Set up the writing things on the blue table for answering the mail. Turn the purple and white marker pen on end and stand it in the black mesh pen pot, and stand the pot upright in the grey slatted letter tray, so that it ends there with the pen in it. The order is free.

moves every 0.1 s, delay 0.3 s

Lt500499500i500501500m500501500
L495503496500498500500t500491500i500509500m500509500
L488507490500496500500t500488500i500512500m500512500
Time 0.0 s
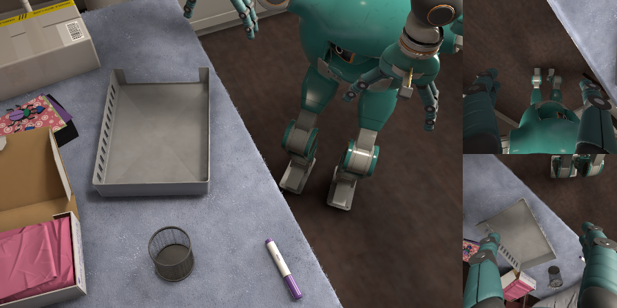C557 R495661437501600500593500462126t500425646i512574647m488574647e468624503 L572660376500600500408500539126t500575645i512426647m488426647e643623371

L478513483499492500500t500489500i500511500m500511500
L469520477499488500500t500492500i500511500m500511500
L464525473499485500500t500493500i500511500m500511500
L463529470498483500500t500494500i500511500m500511500
L463531470497481500500t500494500i500511500m500511500
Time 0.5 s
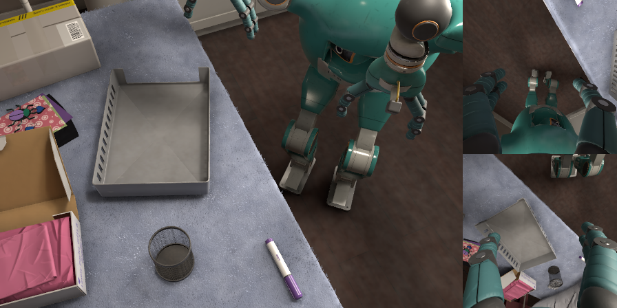C557 R495661437500600500593500462126t500425646i512574647m488574647e468624503 L563666369501600499404501527105t500562646i512440647m488440647e635625369

L463534472497480500500t500494500i500511500m500511500e463513500
L464536473498480500500t500493500i500511500m500511500e464515502
L466537473498480501500t500492500i500511500m500511500
L468540474497481501500t500491500i500512500m500512500
L468542475497483501500t500491500i500512500m500512500
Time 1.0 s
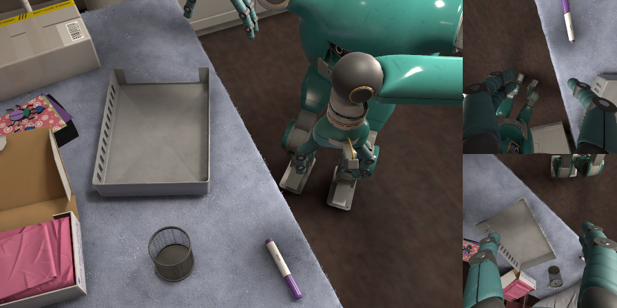C557 R495661437500600500593500462126t500425646i512574647m488574647e468624503 L543684353503600496400502492079t500553646i512456647m488456647e615633369

L470543477498485501500t500491500i500505500m500505500
L474544480498488501500t500491500i500506500m500506500
L479540484498492501500t500489500
L485534488499496501500t500499499i500502499m500502499
L490525492t500492498i500508498m500508498
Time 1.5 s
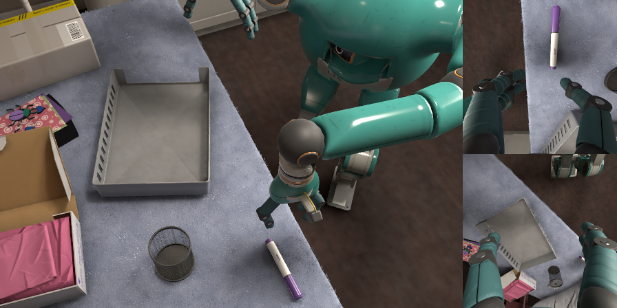C557 R495661437500600500593500462126t500425646i512574647m488574647e468624503 L527707340504600494407501462054t500540646i512469647m488469647e594649372

L494517495t500495500i500501500m500501500
L497509498499500500500t500493499i500504499m500504499
L499504500t500488497i500507498m500507498
Lt500499500i500498500m500498500
hold
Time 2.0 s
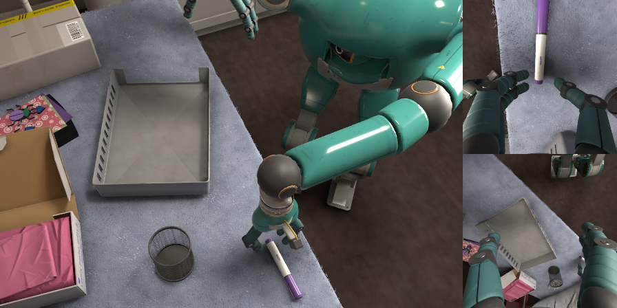C557 R495661437500600500593500462126t500425646i512574647m488574647e468624503 L522720336503600493409500459038t500530645i512474646m488474646e586659376

Lt500503502i500497502m500497502
L500501500t500500501i500500501m500500501
L501503499t500491498i500507499m500507499
L501505499t500497499i500502499m500502499
L501505499t500490497i500508498m500508498
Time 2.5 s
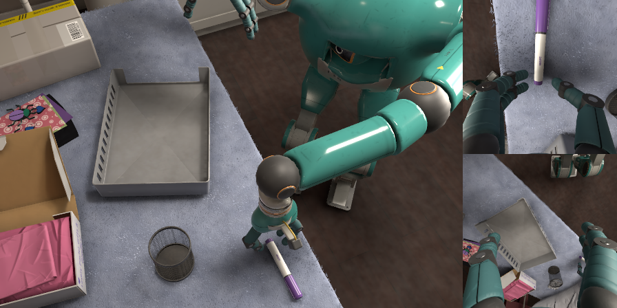C557 R495661437500600500593500462126t500425646i512574647m488574647e468624503 L522720336503600493409500459036t500528645i512474647m488474647e586659376

L501505499t500502501i500499501m500499501
L501505498i500498501m500498501
L501505499
L500505500
L500505500
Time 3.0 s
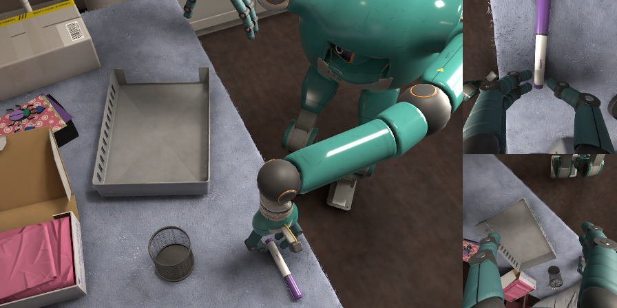C557 R495661437500600500593500462126t500425646i512574647m488574647e468624503 L523722335503600493409500459027t500522644i512478646m488478646e586660375

L500506500
L500505500
L500505500
L500500500
hold
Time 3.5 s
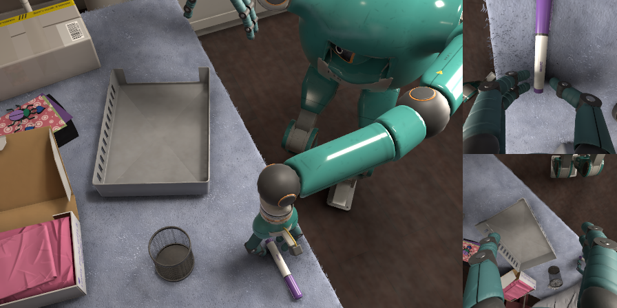C557 R495661437500600500593500462126t500425646i512574647m488574647e468624503 L523725335503600493409500459030t500524645i512477646m488477646e586662375

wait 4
Lt500496500i500504500m500504500
hold
Lt500496500i500505500m500504500
Lt500496500i500505500m500504500
Lt500496500i500505500m500504500
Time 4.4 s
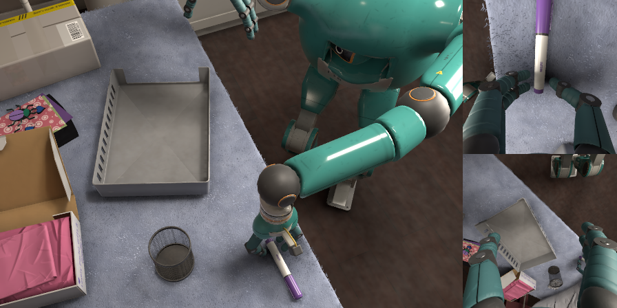C557 R495661437500600500593500462126t500425646i512574647m488574647e468624503 L523725335503600493409500459026t500522645i512479646m488479646e586662375

Lt500496500i500505500m500504500
Lt500496500i500505500m500504500
Lt500496500i500505500m500504500
Lt500501500i500499500m500504500
Lt500499500i500501500m500499500
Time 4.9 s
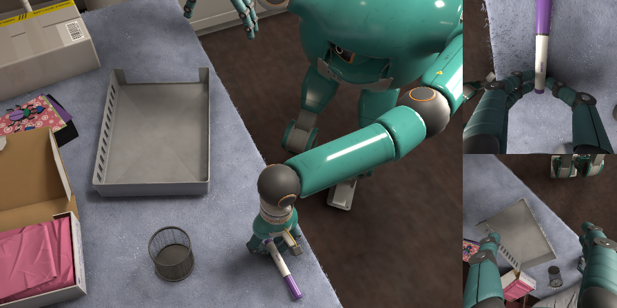C557 R495661437500600500593500462126t500425646i512574647m488574647e468624503 L523725335503600493409500459015t500517645i512485647m488484646e586662375

Lt500495498i500505498m500502499
Lt500489496i500508497m500505498
Lt500487495i500510496m500509497
hold
Lt500489496
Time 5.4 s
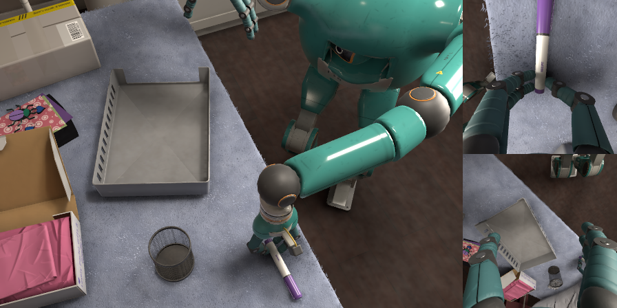C557 R495661437500600500593500462126t500425646i512574647m488574647e468624503 L523725335503600493409500459013t500515645i512486647m488485646e586662375

hold
hold
L499487500
L497472500500499501500
L493457499498495505500
L488448498497490509500
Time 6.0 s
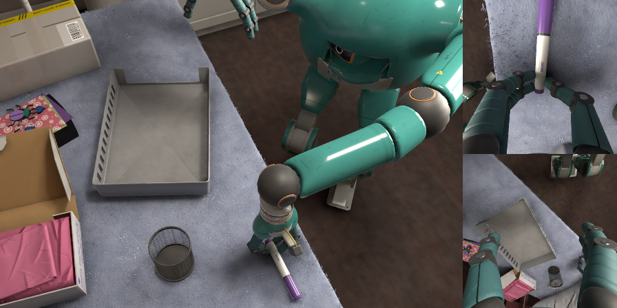C557 R495661437500600500593500462126t500425646i512574647m488574647e468624503 L523725335503600493409500459012t500515645i512486646m488486646e586661375

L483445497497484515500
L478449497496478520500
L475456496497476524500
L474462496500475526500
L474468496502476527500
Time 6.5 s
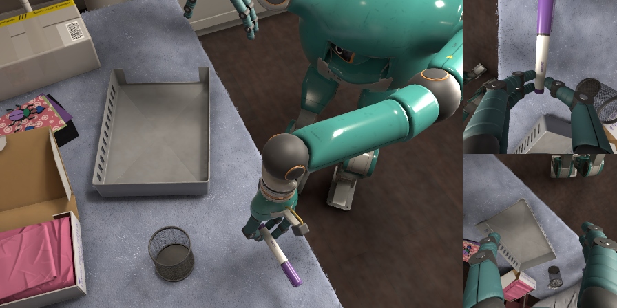C557 R495661437501600500593500462126t500425646i512574647m488574647e468624503 L514696334484598485424478439012t500515645i512486646m488486646e590647375

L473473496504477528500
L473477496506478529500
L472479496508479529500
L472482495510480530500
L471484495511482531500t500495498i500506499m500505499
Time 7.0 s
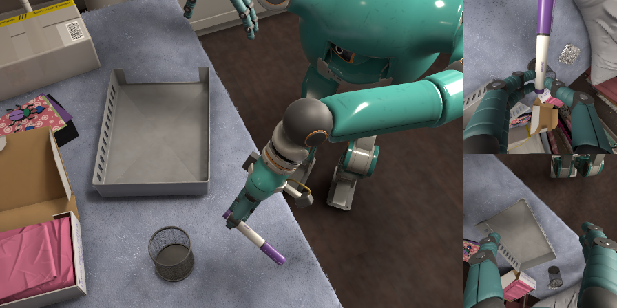C557 R495661437501600500593500462126t500425646i512574647m488574647e468624503 L500680332449582474471455416012t500515645i512486646m488486646e600641371

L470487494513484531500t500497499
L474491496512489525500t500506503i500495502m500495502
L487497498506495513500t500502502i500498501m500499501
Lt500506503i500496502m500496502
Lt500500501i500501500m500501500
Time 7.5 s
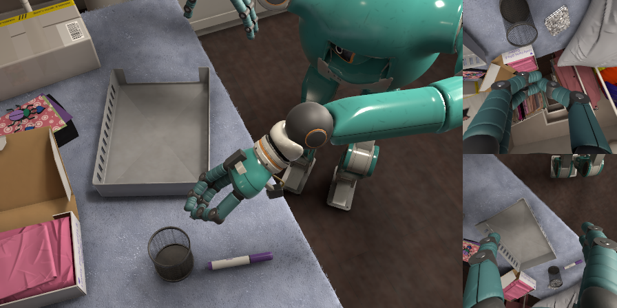C557 R495661437500600500593500462126t500425646i512574647m488574647e468624503 L482670329420549465525475407000t500505642i512495644m488493644e600644370

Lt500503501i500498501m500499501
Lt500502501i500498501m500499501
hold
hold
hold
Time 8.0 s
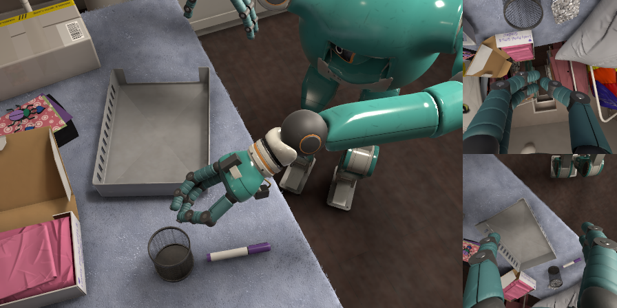C557 R495661437500600500593500462126t500425646i512574647m488574647e468624503 L481670328419547465527477407001t500509645i512492646m488491646e601644370

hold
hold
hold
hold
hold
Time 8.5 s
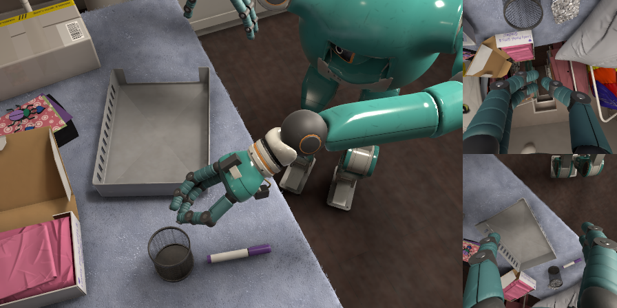C557 R495661437500600500593500462126t500425646i512574647m488574647e468624503 L481670328419547465527477407004t500511645i512490646m488490647e601644370

L508506502502500495500t500506500i500494500m500494500
L518514503505500489500t500515500i500485500m500486500
L528523504508499482500t500517500i500483500m500483500
L535533505511499474500
L536541506514499469500
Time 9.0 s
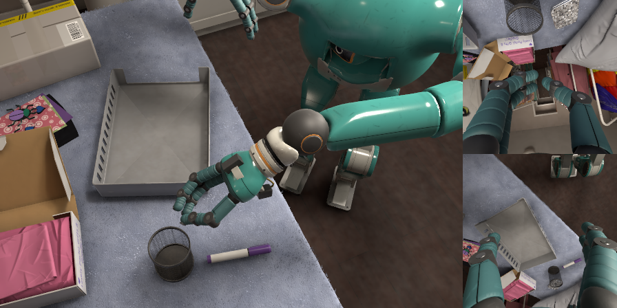C557 R495661437501600500593500462126t500425646i512574647m488574647e468624503 L485673329423554466526478406014t500516645i512485646m488485646e602644369

L535547507515499467500
L533551506514500468500
L530552505513500471500
L526550505510499477500
L521544504506499484500
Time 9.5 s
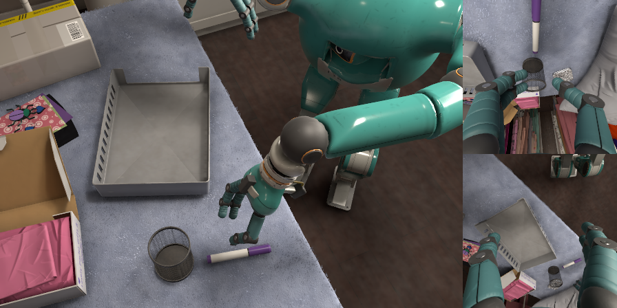C557 R495661437500600500593500462126t500425646i512574647m488574647e468624503 L506696333465592484518490402039t500529645i512472647m488472647e594648373

L515534502503499491500
L509523501
L504511501
hold
hold
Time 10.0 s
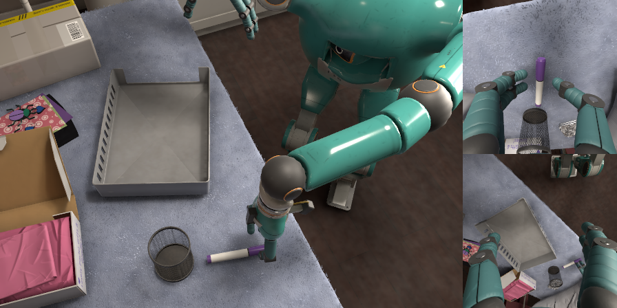C557 R495661437500600500593500462126t500425646i512574647m488574647e468624503 L516718335490599494518496402039t500529645i512472647m488472647e587658375

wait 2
L500501500t500496500i500504500m500504500
L500503499t500498500i500502500m500502500
L501505499t500498500i500502500m500502500
L501505499t500497500i500502500m500502500
L501505498t500493498i500506499m500506499
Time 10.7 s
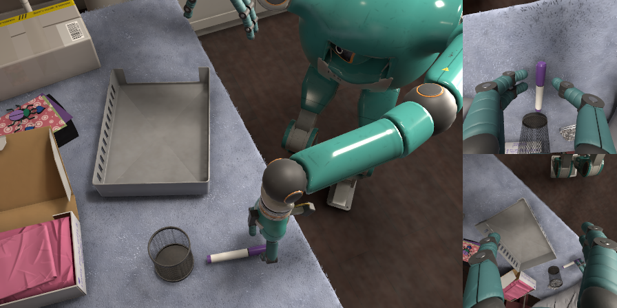C557 R495661437501600500593500462126t500425646i512574647m488574647e468624503 L517719335490599494518496402035t500527645i512474647m488474647e588659374

L501505498500501500500t500498500i500502500m500502500
L502506498t500494499i500505499m500505499
L502506499t500503501i500499500m500499500
L501505499
L500505499
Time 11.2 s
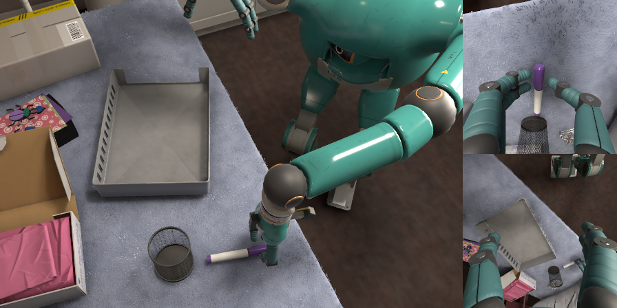C557 R495661437501600500593500462126t500425646i512574647m488574647e468624503 L517722334490599494517496402027t500522645i512478646m488478646e588660373

L500506500
L500506500
L500505500
L500505500
L500500500i500499501
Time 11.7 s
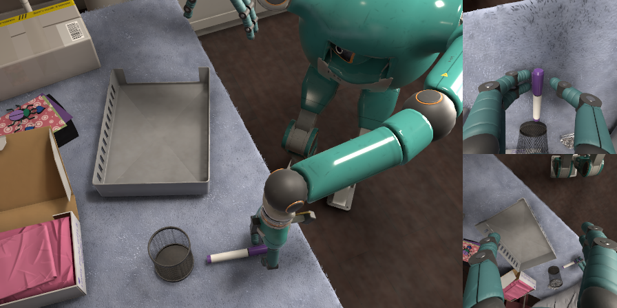C557 R495661437500600500593500462126t500425646i512574647m488574647e468624503 L518725334490599494517496402030t500525645i512477646m488477646e589662373

hold
Li500498501
hold
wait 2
Lt500495500i500504500m500504500
L500501500
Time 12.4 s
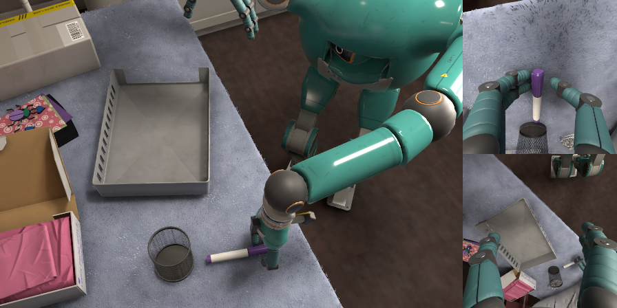C557 R495661437500600500593500462126t500425646i512574647m488574647e468624503 L518725334490599494517496402030t500525645i512477646m488477646e589662373

L500502500
Lt500495500i500504500m500504500
Lt500496500i500504500m500504500
L500502499t500495500
Lt500495500i500504500m500504500
Lt500495500m500504500
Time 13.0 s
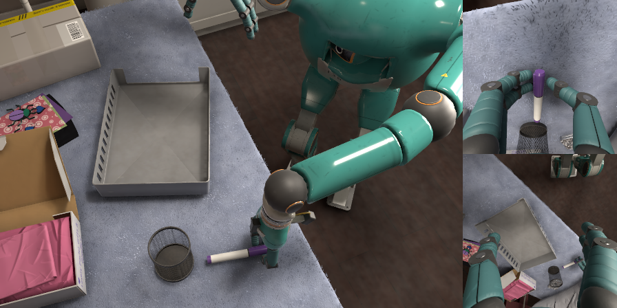C557 R495661437500600500593500462126t500425646i512574647m488574647e468624503 L518725334490599494517496402019t500518645i512481646m488483646e589662373

Lt500501500i500504500m500499500
Lt500496498i500502499m500502499
Lt500491496i500505498m500506498
Lt500487495i500507498m500509497
Li500508498
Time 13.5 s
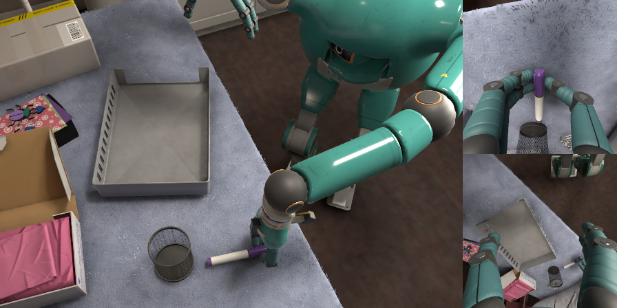C557 R495661437500600500593500462126t500425646i512574647m488574647e468624503 L518725334490599495517496402015t500516646i512483646m488484646e589662373

Lm500509497
L500500500
L502490499499500500500
L505476499498502500500
L508460498495509502500
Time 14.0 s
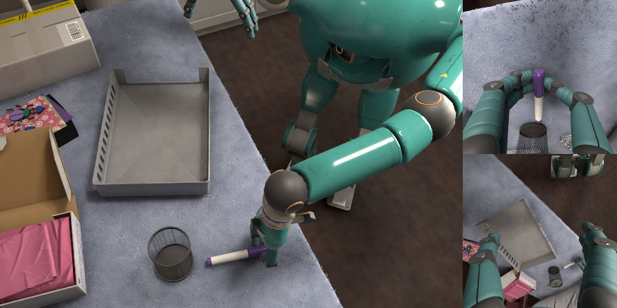C557 R495661437500600500593500462126t500425646i512574647m488574647e468624503 L518725334490599494517496402013t500514645i512483646m488484646e589662373

L510451497492516503500
L507452497490522504500
L502457497489528505500
L498463497487531506500
L494469497486531506500
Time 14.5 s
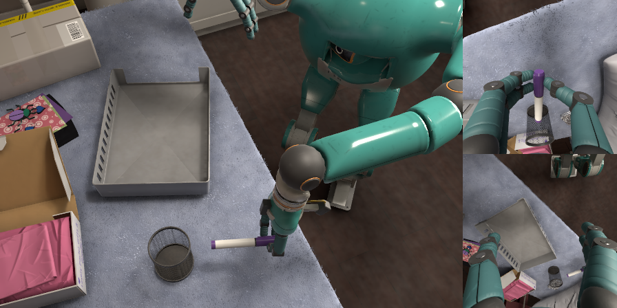C557 R495661437501600500593500462126t500425646i512574647m488574647e468624503 L521702332482597485490483402013t500514645i512483646m488484646e600648369

L490474498486531505500
L488476497484531504500
L486479497483531504500
L485481497482530504500
L483483498480529504500
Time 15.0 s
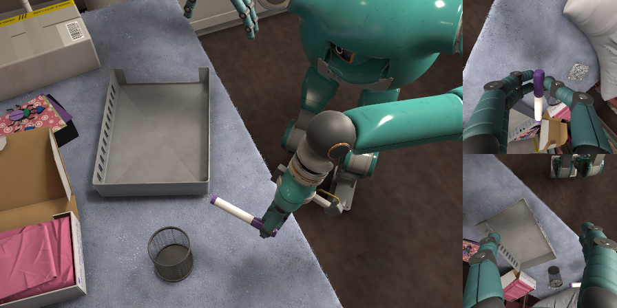C557 R495661437501600500593500462126t500425646i512574647m488574647e468624503 L517687330463590476445458428013t500514645i512484646m488484646e609642367

L481484498479528504500
L480486497478527503500
L479487497477527502500
L478488498475526502500e497503500
L477489498474524503500e495502500
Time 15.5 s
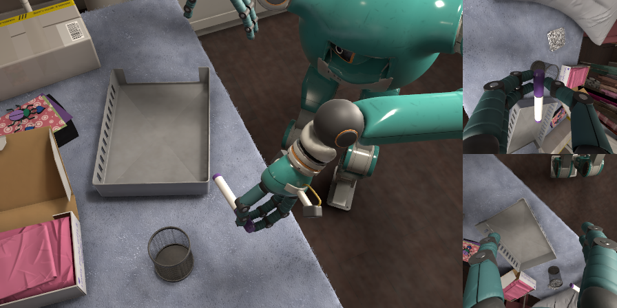C557 R495661437500600500593500462126t500425646i512574647m488574647e468624503 L506677329443577470423438486013t500514645i512484646m488484646e611643366

L476489498473523502500
L475491498472522502500
L474492497471520502500
L473493497470518502500
L472494497469517501500
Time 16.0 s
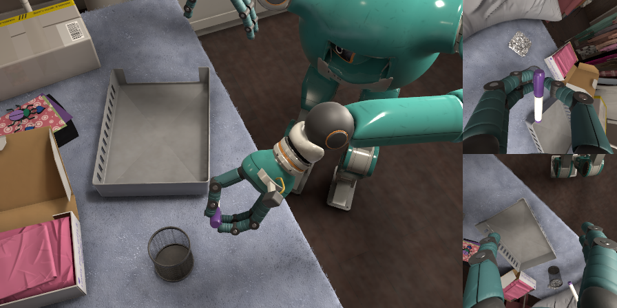C557 R495661437500600500593500462126t500425646i512574647m488574647e468624503 L493671328426559467434446552013t500514645i512484646m488484646e607645366

L471496497469515501500
L470499497470513501500
L471502497473510500500
L476504497482506500500
L483505497491503501500
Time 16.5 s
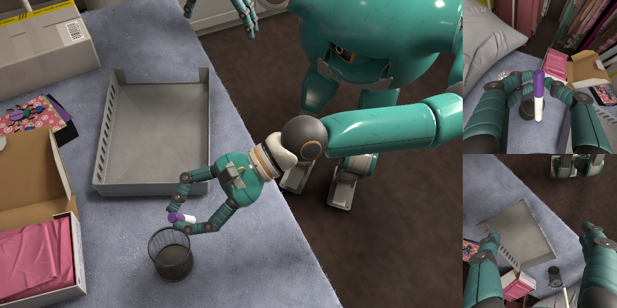C557 R495661437500600500593500462126t500425646i512574647m488574647e468624503 L477668326415537464457488589013t500514645i512483646m488484646e598651369

L491504498
hold
hold
hold
L500513500
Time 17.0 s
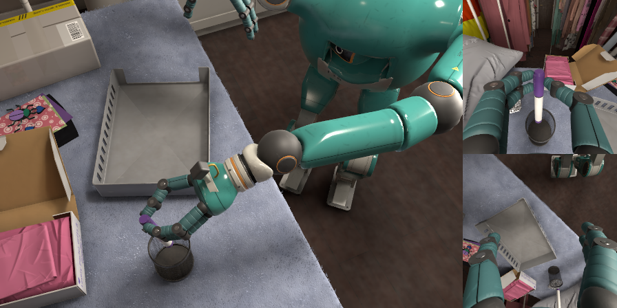C557 R495661437500600500593500462126t500425646i512574647m488574647e468624503 L469670325412531463463504593013t500514645i512483646m488484646e589656373

L501527501
L501537503t500490496i500509497
L500542503
L500540503
L501534502
L501524501
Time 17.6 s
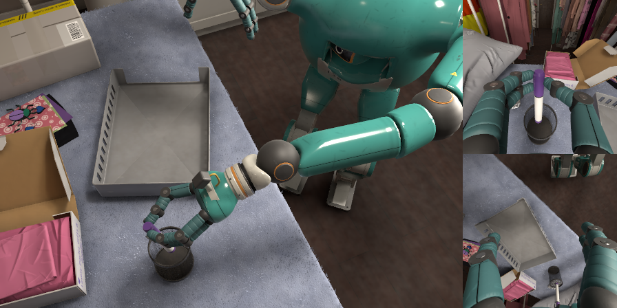C557 R495661437500600500593500462126t500425646i512574647m488574647e468624503 L469684326412531463462504593013t500514645i512484646m488485646e591663372

L501516500
L501511499
L500508500
hold
L500501500
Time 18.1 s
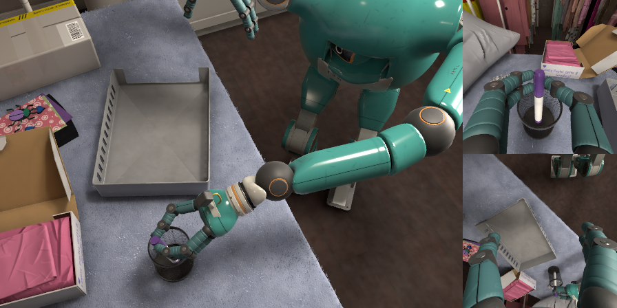C557 R495661437501600500593500462126t500425646i512574647m488574647e468624503 L469697326412531463463504593013t500514645i512484646m488485646e591671371

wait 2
Lt500495498i500504498m500505498
Lt500501500i500501500m500501500
Lt500501500i500498500m500498500
Lt500502500i500497500m500497500
Lt500503500i500496500m500496500
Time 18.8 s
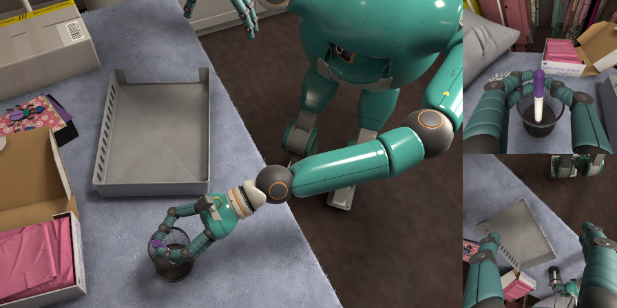C557 R495661437500600500593500462126t500425646i512574647m488574647e468624503 L469698326412531463463504593013t500515645i512484646m488485646e591672371

Lt500509500i500492500m500492500
Lt500517500i500484500m500484500
Lt500523500i500477500m500478500
Lt500527500i500473500m500473500
Lt500528500i500472500m500472500
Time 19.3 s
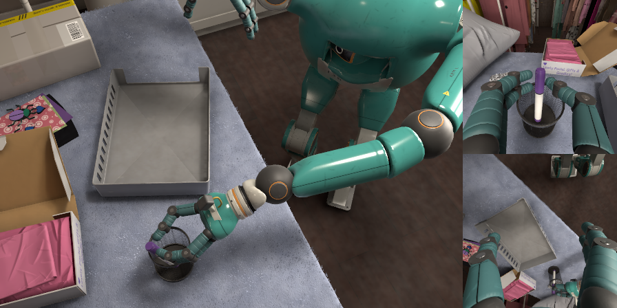C557 R495661437500600500593500462126t500425646i512574647m488574647e468624503 L469698326412531463463504593026t500521646i512478646m488478646e591672371

Lt500525500i500475500m500475500
Li500485500
Lt500509499
hold
hold
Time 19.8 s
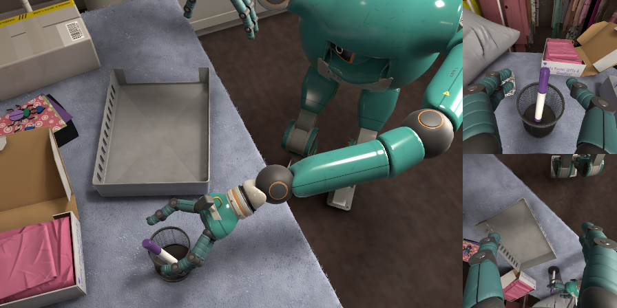C557 R495661437500600500593500462126t500425646i512574647m488574647e468624503 L469698326412531463463504593106t500562646i512438647m488439647e591672371

hold
hold
hold
hold
hold
L502507501501500498500
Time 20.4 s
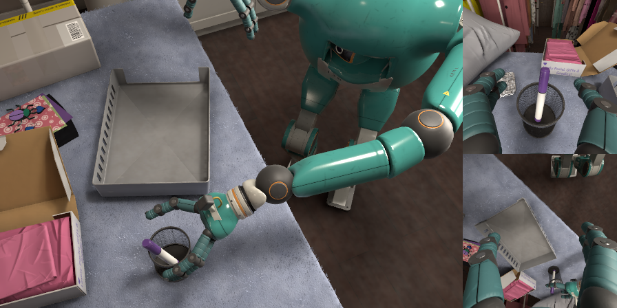C557 R495661437500600500593500462126t500425646i512574647m488574647e468624503 L469698326412531463463504593112t500565645i512437647m488437647e591672371

L504515502503499496500
L506520502504499495500
L507521501505499494500e501496500
L506519501504499495500
L504515501503500496500
L503511501502500497500
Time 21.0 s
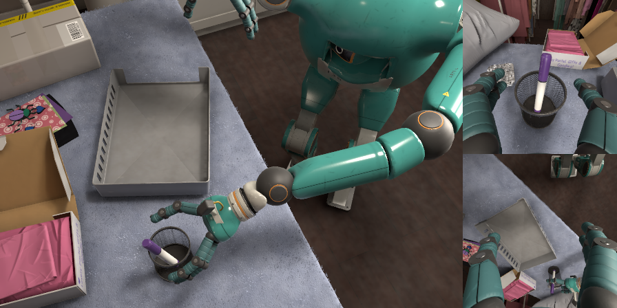C557 R495661437500600500593500462126t500425646i512574647m488574647e468624503 L472706327415539464462501592112t500565645i512437647m488437647e592672371

hold
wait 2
Lt500489500i500507500m500508500
Lt500486500i500511500m500511500
Li500511500m500511500
Li500511500m500511500
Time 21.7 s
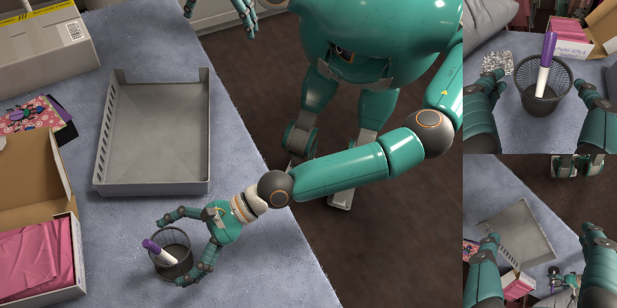C557 R495661437500600500593500462126t500425646i512574647m488574647e468624503 L473711327417543465461500592111t500565645i512437647m488437647e591672371

Lt500497500i500511500m500511500
Lt500497500i500511500m500511500
Lt500494500i500504500m500504500
Lt500506500i500505500m500505500
Lt500500501i500502500m500502500
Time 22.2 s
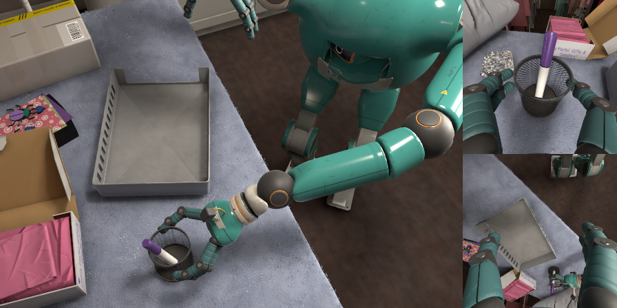C557 R495661437500600500593500462126t500425646i512574647m488574647e468624503 L473711327417543465461500592081t500551645i512453647m488454647e591672371

Lt500493500i500507499m500507499
Lt500481499i500513498m500513498
Li500513498m500513498
Lt500482498i500515498m500515498
Lt500483499
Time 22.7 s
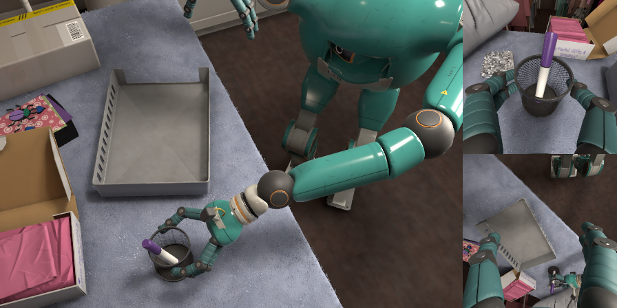C557 R495661437500600500593500462126t500425646i512574647m488574647e468624503 L473711327417543465461500592074t500550646i512459647m488459647e591672371

hold
hold
L500489501
L499476504
L498463512500502500500
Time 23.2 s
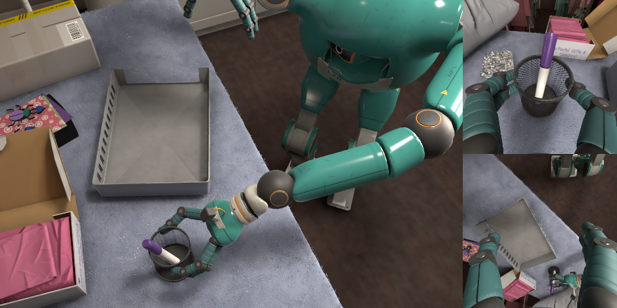C557 R495661437500600500593500462126t500425646i512574647m488574647e468624503 L473711327417543465461500592072t500549645i512459646m488460646e591672371

L496457523500505500500
L493462537500509500500
L491473547500511500500
L490483553500513500500e500484502
L490489555500514500500
